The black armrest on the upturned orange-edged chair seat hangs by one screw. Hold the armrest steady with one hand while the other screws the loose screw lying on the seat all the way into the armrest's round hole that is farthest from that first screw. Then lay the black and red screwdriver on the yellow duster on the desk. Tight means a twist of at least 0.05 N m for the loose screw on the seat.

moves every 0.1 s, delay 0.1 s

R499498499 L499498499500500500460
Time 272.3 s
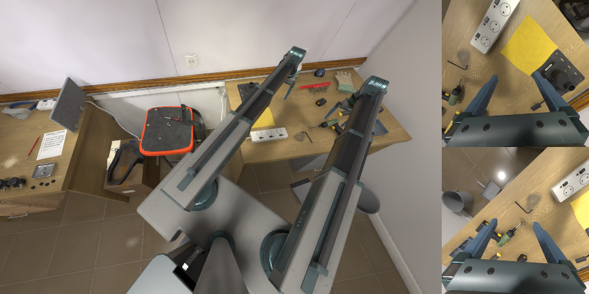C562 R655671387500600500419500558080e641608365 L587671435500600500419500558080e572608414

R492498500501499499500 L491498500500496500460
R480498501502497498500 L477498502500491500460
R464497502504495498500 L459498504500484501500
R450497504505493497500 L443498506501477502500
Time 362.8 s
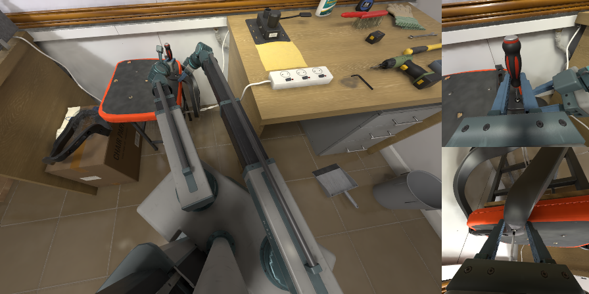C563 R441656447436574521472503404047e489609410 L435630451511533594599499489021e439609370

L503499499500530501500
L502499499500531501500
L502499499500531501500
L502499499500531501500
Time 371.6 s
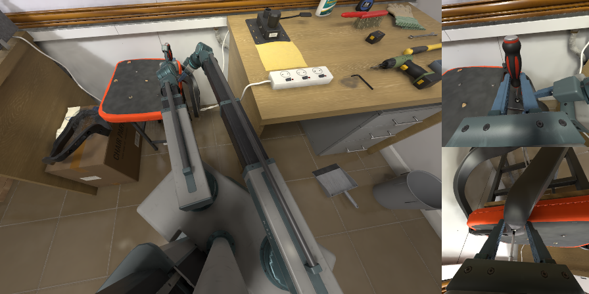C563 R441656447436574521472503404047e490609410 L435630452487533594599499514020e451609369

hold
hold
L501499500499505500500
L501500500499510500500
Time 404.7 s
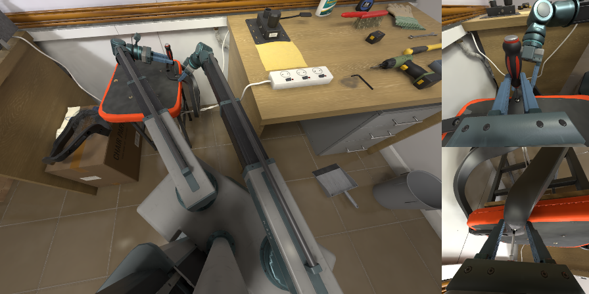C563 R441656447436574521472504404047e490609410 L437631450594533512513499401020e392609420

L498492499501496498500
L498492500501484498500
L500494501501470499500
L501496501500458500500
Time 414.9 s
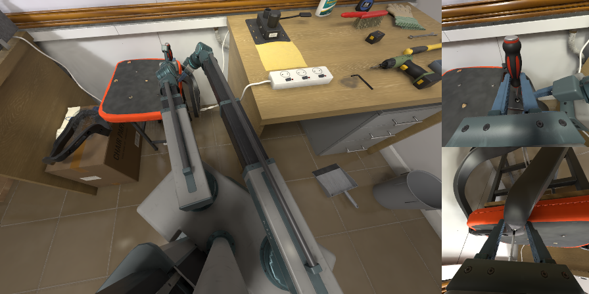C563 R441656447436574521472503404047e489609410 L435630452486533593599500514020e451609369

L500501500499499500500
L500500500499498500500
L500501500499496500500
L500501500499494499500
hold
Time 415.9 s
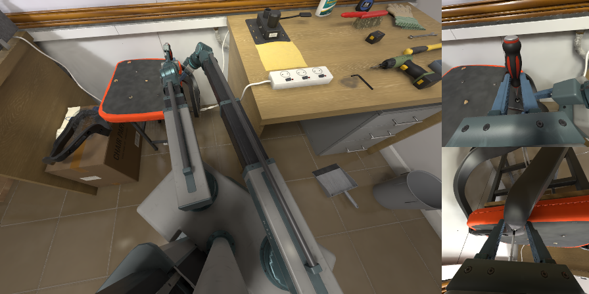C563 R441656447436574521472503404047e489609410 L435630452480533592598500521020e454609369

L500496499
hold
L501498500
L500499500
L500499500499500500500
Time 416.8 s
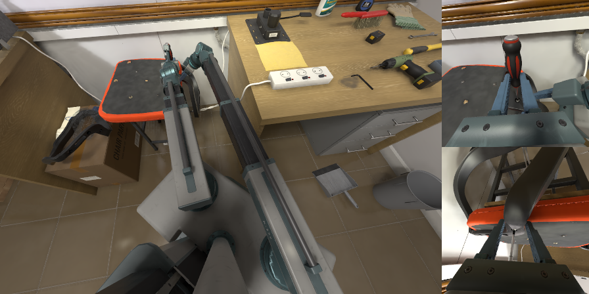C563 R441656447436574521472504404047e490609410 L435630452480533592598500521020e454609370

L500500499499504500500
L501499499499507500500
L501499499500505500500
hold
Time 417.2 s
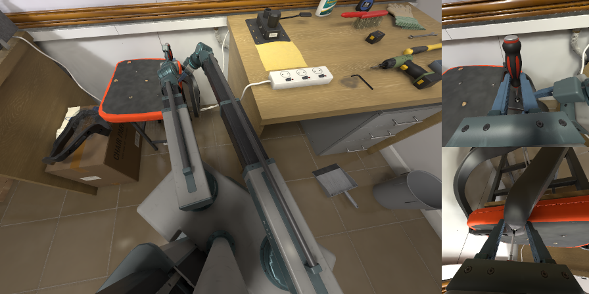C563 R441656447436574521472504404047e490609410 L435631452485534593599499516020e451609369

hold
L501499500499505500500
L501500500499510500500
L501500500499515500500
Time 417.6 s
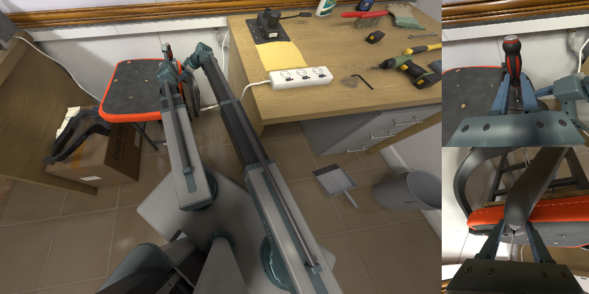C563 R441656447436574521472504404047e489609410 L435631452489534594599499512020e450609369

L502500499499520501500
L502500499499526501500
L503500499499530501500
L503499499500532501500
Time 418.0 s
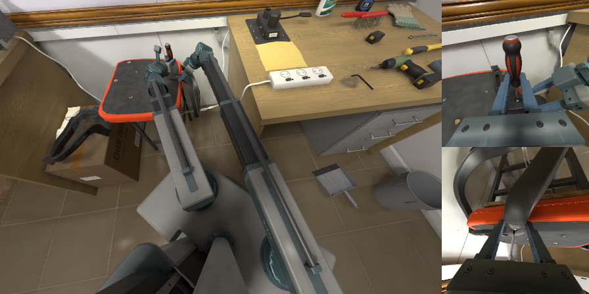C563 R441656447436574521472504404047e489609410 L436631452516534593599499483020e436609371

L503499499500533501500
L502499499500532501500
L502499498500532501500
L502499497500533501500
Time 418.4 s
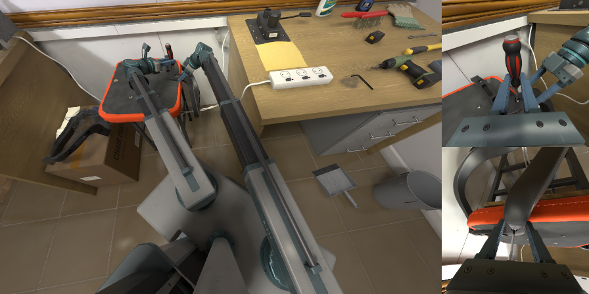C563 R441656447436574521472504404047e490609410 L437631451557534575580499440020e414609383

L501499497500533501500
L501498497500532501500
L501498497500531501500
L500498497500529501500
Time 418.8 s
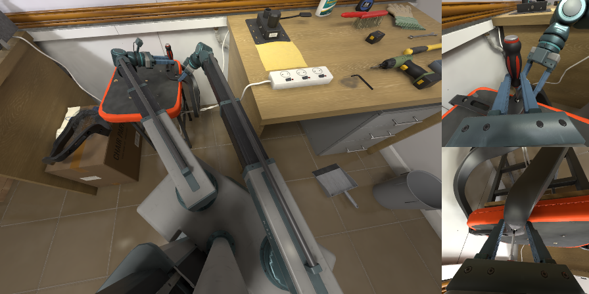C563 R441656447436574521472504404047e490609410 L437631450585534541543500410020e398609403

L500498498500524500500
L499498499500514500500
L499497499
L498494499502500499500
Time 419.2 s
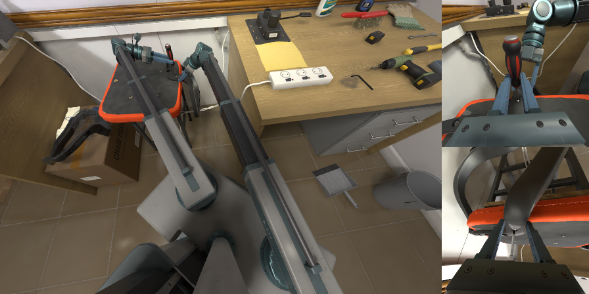C563 R441656447436574521472503404047e490609410 L438631450594534510511499401020e392609421

L497492499501497498500
L498493500501483498500
L500495501501467499500
L501496500500456499500
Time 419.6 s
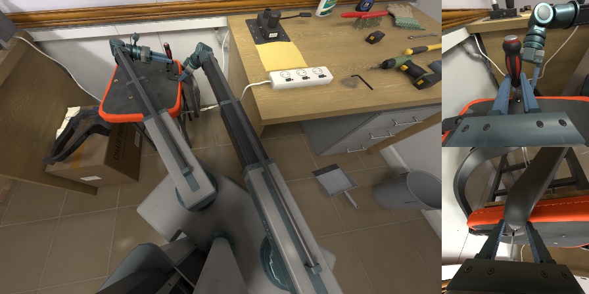C563 R441656447436574521472503404047e490609410 L437630450593531520521500402020e392609416

L500497501500450499500
L499497502500448500500
L498498501500449500500
L497498500500452500500
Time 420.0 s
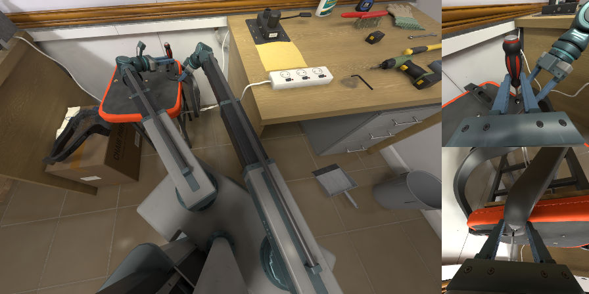C563 R441656447436574521472503404047e490609410 L437629451559531574578500438020e413609383

L497499499500455500500
L498498499500463500500
L499496498501474501500
L500496499501481501500
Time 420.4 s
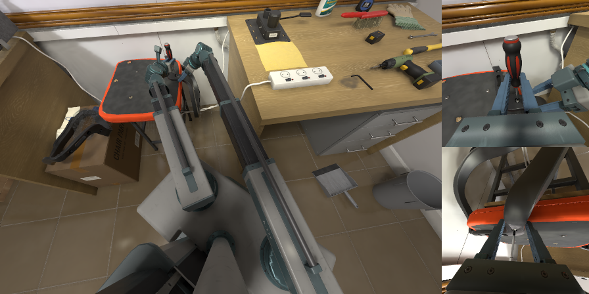C563 R441656447436574521472503404047e489609410 L435630451503532595600499497020e443609368

L500498500500485500500
L500499500500489500500
L500498500500494500500
hold
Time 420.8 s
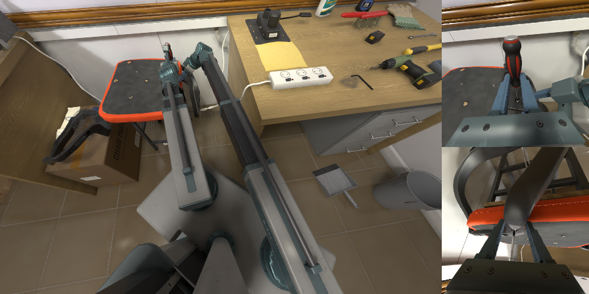C563 R441656447436574521472503404047e489609410 L435630451480532593598500521020e454609369

hold
L500500499
L500501500499500500500
hold
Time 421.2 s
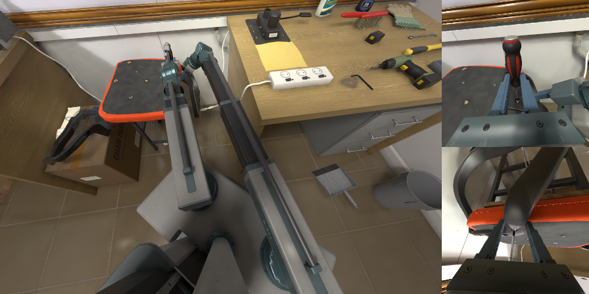C563 R441656447436574521472503404047e489609410 L435630451480532592598500522020e455609369

L500500500499500500500
L500500500499501499500
L500500500499502499500
L500500499499505500500
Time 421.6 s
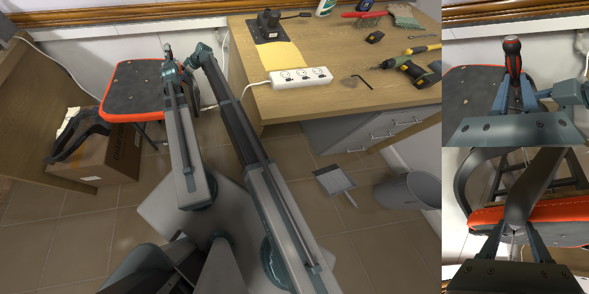C563 R441656447436574521472503404047e489609410 L435631452481534592598499521020e454609370

L501499499500507500500
L500499499500505500500
hold
hold
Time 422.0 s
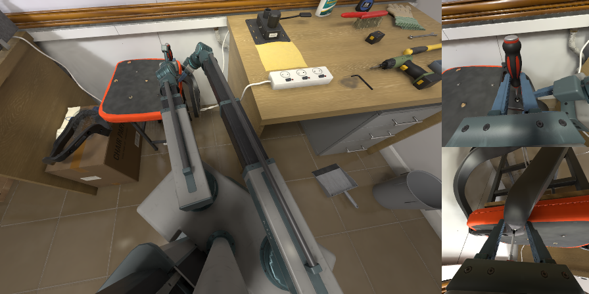C563 R441656447436574521472503404047e489609410 L435631452487534593599499514020e450609369

L501499499500504501500
L501500500499509501500
L501500500499515500500
L502500499499520500500
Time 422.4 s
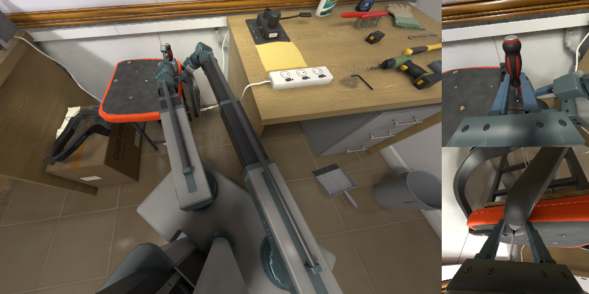C563 R441656447436574521472503404047e489609410 L435631452493534594600499508020e448609369

L502500499499526501500
L503500499500530501500
L503499499500532501500
L503499499500532501500
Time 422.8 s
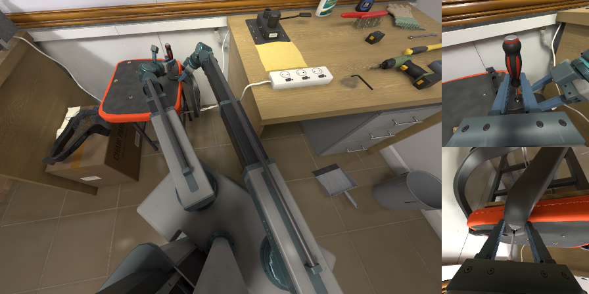C563 R441656447436574521472503404047e489609410 L436631452527534590596499472020e431609373

L502499498500532501500
L502499498500532501500
L501499498500533500500
L501499497500532500500
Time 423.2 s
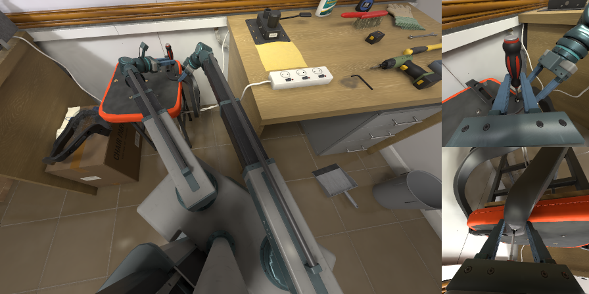C563 R441656447436574521472503404047e489609410 L437631451569534564568500427020e405609392

L501499497500532500500
L501499497500532500500
L500498497501528501500
L500498497501523500500
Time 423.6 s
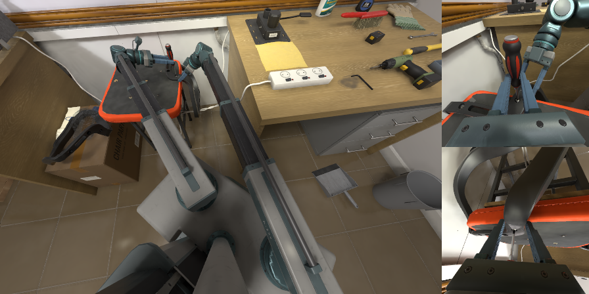C563 R441656447436574521472503404047e490609410 L438631450589534530532499405020e395609410

L500498498501513500500
L500497499
L498495499501500499500
L497492499501497497500
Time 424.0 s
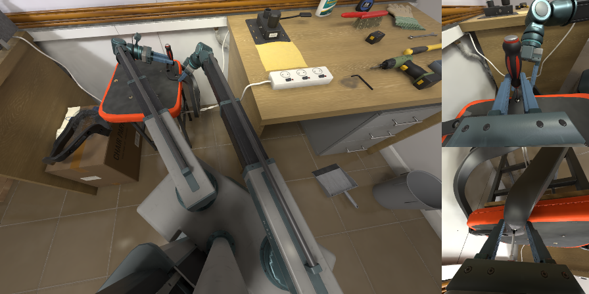C563 R441656447436574521472503404047e490609410 L438631449594534510511500401020e392609421

L498493500500483498500
L500495501500468499500
L501496501500456499500
L500497502500450500500
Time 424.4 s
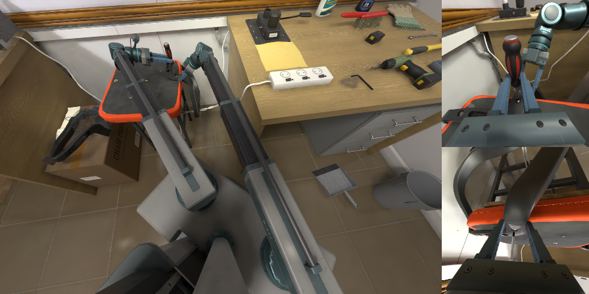C563 R441656447436574521472503404047e490609410 L437629450589531532534500406020e394609408

L499498502500448500500
L498498501500449500500
L497498500500452500500
L497499499500455500500
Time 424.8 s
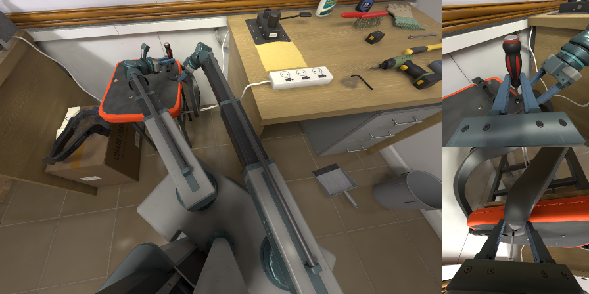C563 R441656447436574521472503404047e489609410 L436629451545531584588499453020e421609377

L498498499500463501500
L499496499501473501500
L499496499501480500500
L499498500500485500500
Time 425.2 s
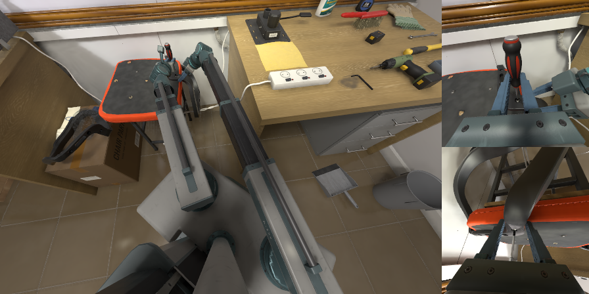C563 R441656447436574521472503404047e489609410 L435630451492532594600500509020e450609368

L500499500500489500500
hold
hold
L500500500500500500500
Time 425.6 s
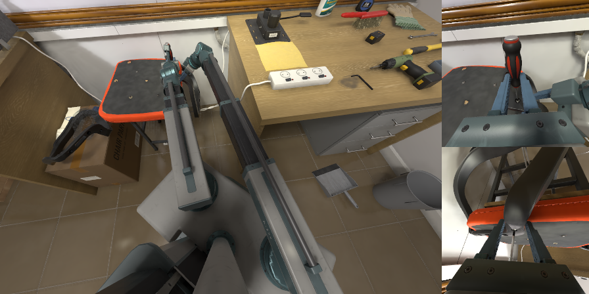C563 R441656447436574521472503404047e489609410 L435630451480532593598500521020e454609369

L500501500499500500500
L500501500499500500500
L500500500
L500500500499501500500
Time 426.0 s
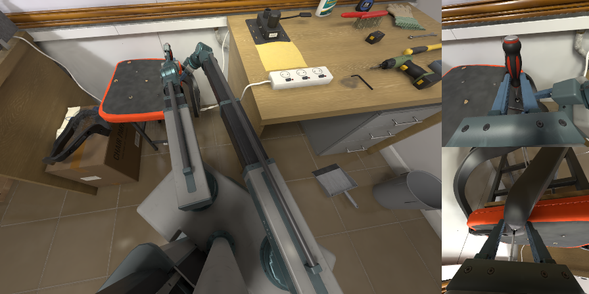C563 R441656447436574521472503404047e489609410 L435630451480533592598500522020e454609369

L500501500499502500500
L500502500499505500500
L501501500499507500500
hold
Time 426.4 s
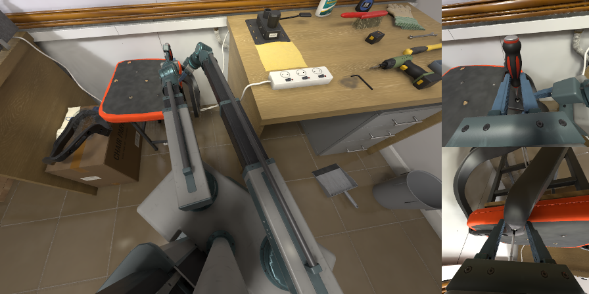C563 R441656447437574521472503404047e489609410 L435630452483533593598500518020e452609370

L501501500499502500500
hold
hold
L500501500499499500500
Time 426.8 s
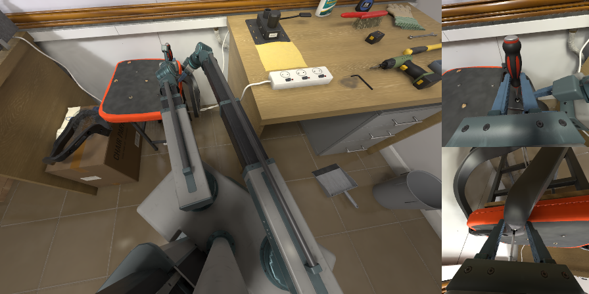C563 R441656447437574521472503404047e489609410 L435630452487533593599500514020e451609369

L500500500499497500500
L500501500499495500500
L500501500499494500500
L500499499500496500500
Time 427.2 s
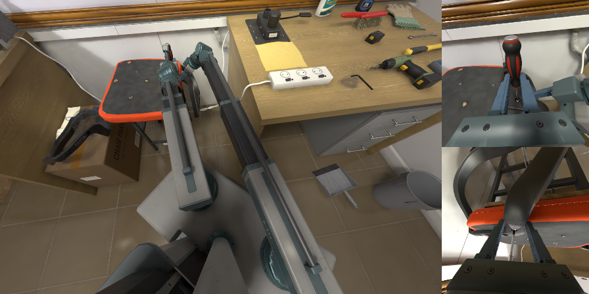C563 R441656447436574521472503404047e489609410 L435631452483534593598500518020e453609370

hold
hold
hold
hold
L500500499499503500500
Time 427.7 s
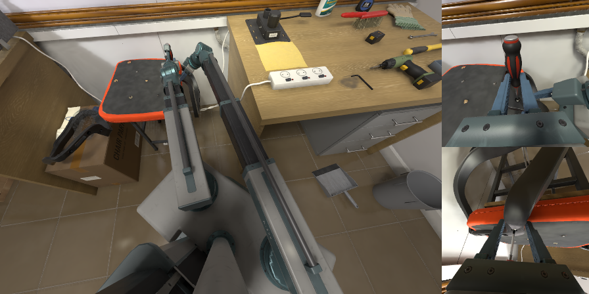C563 R441656447436574521472503404047e489609410 L435631452480534592598500521020e454609370

L500500499499507499500
L501500499499510500500
L501501499499513500500
L502501499499517500500
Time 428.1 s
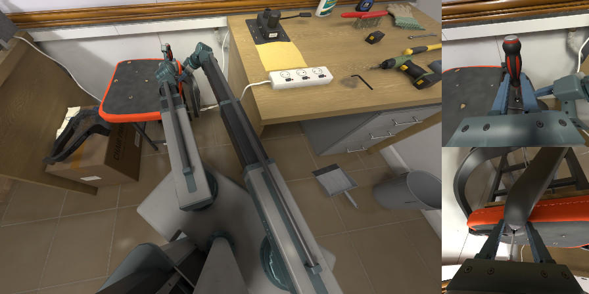C563 R441656447436574521472503404047e489609410 L435631452490534593599499511020e450609369

L502501499499521501500
L503500500499526501500
L503500499500530501500
L503500499500533501500
